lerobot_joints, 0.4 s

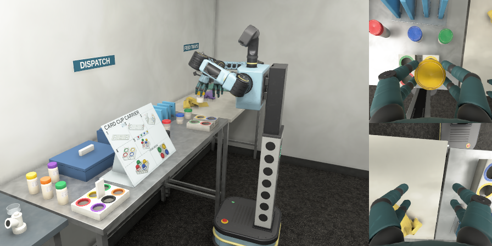R joints 101 91 -95 130 -86 94 130, 349 -339 1016, 0 0 -100, 0 100 0, 83, tips 19 -50 131, 19 49 131, -19 50 131, -19 -50 131. L joints 116 -3 -99 92 -81 80 2, 409 -108 1071, 29 0 -96, -1 -100 0, 41, tips 19 28 130, 19 -29 131, -19 -32 131, -19 30 131. Torso joints 720. Base. Camera -246 1768 1530, 36 -87 -32, -92 -38 0
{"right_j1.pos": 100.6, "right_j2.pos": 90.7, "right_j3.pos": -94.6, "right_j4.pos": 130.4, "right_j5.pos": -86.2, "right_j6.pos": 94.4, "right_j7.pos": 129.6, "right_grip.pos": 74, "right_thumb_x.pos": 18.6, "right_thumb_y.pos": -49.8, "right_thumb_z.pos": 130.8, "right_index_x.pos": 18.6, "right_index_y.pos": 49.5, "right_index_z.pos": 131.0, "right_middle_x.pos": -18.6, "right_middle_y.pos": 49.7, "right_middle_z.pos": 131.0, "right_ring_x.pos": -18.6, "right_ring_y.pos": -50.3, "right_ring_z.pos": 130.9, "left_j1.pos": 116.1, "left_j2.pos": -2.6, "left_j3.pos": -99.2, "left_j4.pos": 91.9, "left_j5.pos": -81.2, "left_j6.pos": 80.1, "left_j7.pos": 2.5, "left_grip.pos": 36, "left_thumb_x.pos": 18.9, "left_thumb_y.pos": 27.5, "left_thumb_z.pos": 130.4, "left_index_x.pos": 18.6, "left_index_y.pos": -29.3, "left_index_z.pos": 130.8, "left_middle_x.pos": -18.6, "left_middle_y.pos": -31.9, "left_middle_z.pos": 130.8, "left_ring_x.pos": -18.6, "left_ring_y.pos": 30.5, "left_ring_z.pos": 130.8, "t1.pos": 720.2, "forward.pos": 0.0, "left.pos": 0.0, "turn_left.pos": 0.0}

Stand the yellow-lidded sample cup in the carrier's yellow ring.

{"right_j1.pos": 100.6, "right_j2.pos": 90.7, "right_j3.pos": -94.6, "right_j4.pos": 130.4, "right_j5.pos": -86.2, "right_j6.pos": 94.4, "right_j7.pos": 129.6, "right_grip.pos": 75, "right_thumb_x.pos": 18.6, "right_thumb_y.pos": -50.1, "right_thumb_z.pos": 130.5, "right_index_x.pos": 18.6, "right_index_y.pos": 50.2, "right_index_z.pos": 131.3, "right_middle_x.pos": -18.6, "right_middle_y.pos": 50.4, "right_middle_z.pos": 131.7, "right_ring_x.pos": -18.6, "right_ring_y.pos": -49.6, "right_ring_z.pos": 131.6, "left_j1.pos": 109.0, "left_j2.pos": -5.3, "left_j3.pos": -107.2, "left_j4.pos": 93.8, "left_j5.pos": -89.3, "left_j6.pos": 71.8, "left_j7.pos": 7.6, "left_grip.pos": 23, "left_thumb_x.pos": 18.2, "left_thumb_y.pos": 5.3, "left_thumb_z.pos": 123.3, "left_index_x.pos": 20.6, "left_index_y.pos": 5.7, "left_index_z.pos": 115.9, "left_middle_x.pos": -16.6, "left_middle_y.pos": 5.1, "left_middle_z.pos": 116.8, "left_ring_x.pos": -16.6, "left_ring_y.pos": -5.5, "left_ring_z.pos": 116.8, "t1.pos": 720.3, "forward.pos": 0.0, "left.pos": -0.1, "turn_left.pos": 0.0}
